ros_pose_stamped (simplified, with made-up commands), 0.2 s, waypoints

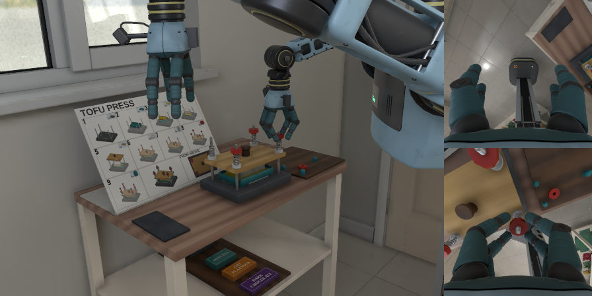R 300 -396 148, 0 0 -100, -89 -46 0, 21, tips 19 -19 131, 19 19 131, -19 19 131, -19 -19 131. L 495 86 347, 0 0 -100, 0 -100 0, 112, tips 19 66 131, 19 -66 131, -19 -66 131, -19 66 131. Base. Camera 335 778 489, 11 -95 -31, -99 -10 -3
right_pose: {position: {x: 0.2996, y: -0.3963, z: 0.1485}, orientation: {x: 0.853, y: -0.521, z: -0.001, w: 0.000}}
right_gripper: {position: 0.0215}
right_thumb: {thumb_x: 0.0187, thumb_y: -0.0189, thumb_z: 0.1313}
right_index: {index_x: 0.0186, index_y: 0.0187, index_z: 0.1312}
right_middle: {middle_x: -0.0186, middle_y: 0.0188, middle_z: 0.1311}
right_ring: {ring_x: -0.0186, ring_y: -0.0190, ring_z: 0.1313}
left_pose: {position: {x: 0.4950, y: 0.0864, z: 0.3468}, orientation: {x: -1.000, y: 0.000, z: 0.001, w: 0.001}}
left_gripper: {position: 0.1117}
left_thumb: {thumb_x: 0.0186, thumb_y: 0.0661, thumb_z: 0.1310}
left_index: {index_x: 0.0186, index_y: -0.0661, index_z: 0.1310}
left_middle: {middle_x: -0.0186, middle_y: -0.0661, middle_z: 0.1310}
left_ring: {ring_x: -0.0186, ring_y: 0.0661, ring_z: 0.1310}
base: {forward: 0.0000, left: 0.0000, turn_left: 0.000}

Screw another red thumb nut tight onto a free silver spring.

right_pose: {position: {x: 0.2994, y: -0.3965, z: 0.1476}, orientation: {x: 0.974, y: -0.228, z: -0.001, w: 0.000}}
right_gripper: {position: 0.0220}
right_thumb: {thumb_x: 0.0187, thumb_y: -0.0196, thumb_z: 0.1313}
right_index: {index_x: 0.0186, index_y: 0.0196, index_z: 0.1311}
right_middle: {middle_x: -0.0186, middle_y: 0.0187, middle_z: 0.1311}
right_ring: {ring_x: -0.0186, ring_y: -0.0193, ring_z: 0.1313}
left_pose: {position: {x: 0.4951, y: 0.0863, z: 0.3468}, orientation: {x: -1.000, y: 0.000, z: 0.001, w: 0.001}}
